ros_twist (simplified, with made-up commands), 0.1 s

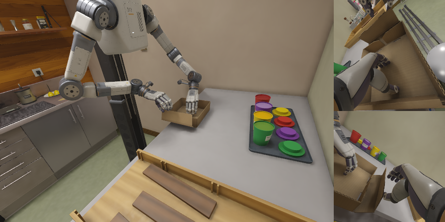R 292 -133 120, 47 -9 -88, 86 -17 48, 47, tips 13 15 124, 21 77 125, 4 78 126, -12 78 121, -28 80 110. L 383 44 16, 1 0 -100, -2 100 0, 78, tips 16 0 125, 21 -92 125, 4 -93 124, -13 -94 121, -27 -94 107. Base. Camera 609 -816 512, -37 80 -48, 93 36 -13

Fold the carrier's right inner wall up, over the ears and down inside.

right_twist: {linear: {x: 0.005, y: 0.004, z: 0.002}, angular: {x: 0.00, y: 0.00, z: 0.00}}
right_gripper: {position: 0.045}
right_thumb: {thumb_x: 0.004, thumb_y: 0.010, thumb_z: 0.004}
right_index: {index_x: 0.000, index_y: 0.000, index_z: 0.000}
right_middle: {middle_x: 0.000, middle_y: 0.000, middle_z: 0.000}
right_ring: {ring_x: 0.000, ring_y: 0.000, ring_z: 0.000}
right_little: {little_x: 0.000, little_y: 0.000, little_z: 0.000}
left_twist: {linear: {x: 0.000, y: 0.000, z: 0.000}, angular: {x: 0.00, y: 0.00, z: 0.00}}
left_gripper: {position: 0.076}
left_thumb: {thumb_x: 0.000, thumb_y: 0.000, thumb_z: 0.000}
left_index: {index_x: 0.000, index_y: 0.000, index_z: 0.000}
left_middle: {middle_x: 0.000, middle_y: 0.000, middle_z: 0.000}
left_ring: {ring_x: 0.000, ring_y: 0.000, ring_z: 0.000}
left_little: {little_x: 0.000, little_y: 0.000, little_z: 0.000}
cmd_vel: {linear: {x: 0.000, y: 0.000}, angular: {z: 0.00}}
